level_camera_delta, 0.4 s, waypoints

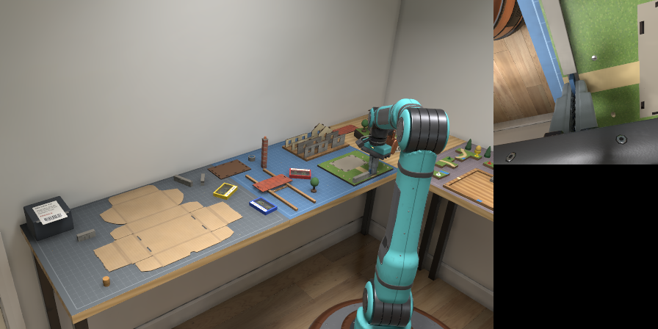R 530 910 1683, 0 100 0, -60 0 80, 3. Base. Camera 942, 1 47 88, 100 -3 0

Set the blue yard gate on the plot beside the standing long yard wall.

R501501500500500499513 B500500500
